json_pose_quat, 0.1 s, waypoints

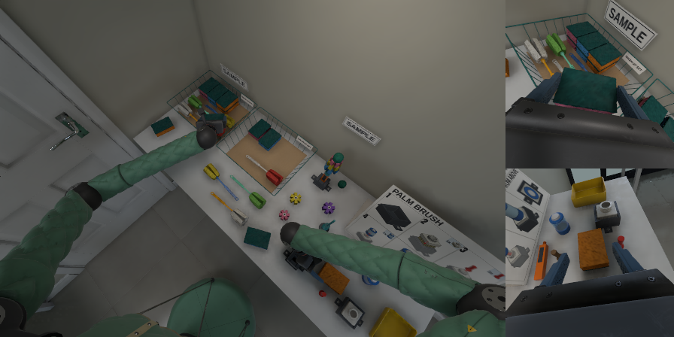R 516 -363 85, -20 -81 -56, -97 24 0, 80. L 906 332 140, 75 37 -55, 45 -89 0, 101. Base. Camera 399 -142 1040, 36 20 -91, 43 -90 -3
{"right": {"position": [0.516, -0.363, 0.085], "rotation": [0.368, 0.545, -0.695, 0.291], "gripper": 0.080}, "left": {"position": [0.906, 0.332, 0.140], "rotation": [0.107, -0.856, -0.204, -0.463], "gripper": 0.101}, "base": [0.000, 0.000, 0.000]}

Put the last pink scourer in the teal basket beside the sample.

{"right": {"position": [0.517, -0.364, 0.085], "rotation": [0.367, 0.546, -0.695, 0.289]}, "left": {"position": [0.935, 0.266, 0.140], "rotation": [0.166, -0.825, -0.306, -0.446], "gripper": 0.091}, "base": [0.000, 0.000, -0.001]}
